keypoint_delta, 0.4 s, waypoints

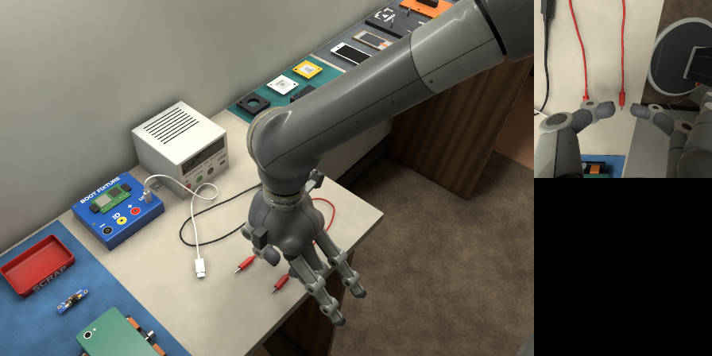R 31 710 447, 3 100 -5, 78 -5 -63, 22, tips 0 -24 158, 30 125 157, 0 21 160, -30 124 157. Camera 754, 0 74 68, 100 0 0

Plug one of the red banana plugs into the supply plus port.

R501540499497500504504500498t500499500i500500500m500500500r500500500
